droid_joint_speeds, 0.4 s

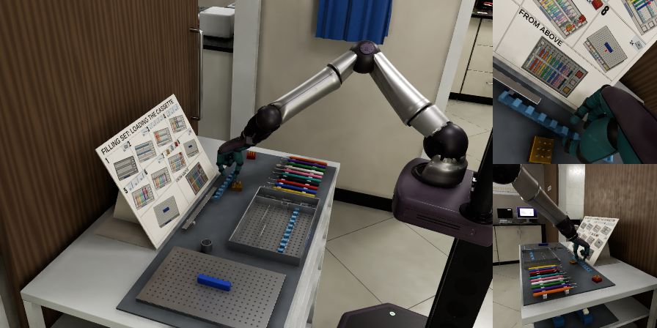R joints 21 61 57 89 -96 41 69, 656 160 902, 0 -1 -100, 99 12 0, 10, tips 15 29 124, 15 65 126, 6 43 74, -10 40 66, -21 39 60. Torso joints 687. Base. Camera 58 1297 1646, 38 -79 -48, -89 -45 5

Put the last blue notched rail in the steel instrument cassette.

[-0.01, 0.04, -0.05, 0.00, -0.06, -0.05, 0.06, 0.89, 0.000, 0.000, 0.000, 0.000, 0.000, 0.000, 0.000, 0.000, 0.000, 0.000, 0.000, 0.000, 0.000, 0.000, 0.000, 0.000, 0.000, 0.000, 0.000]
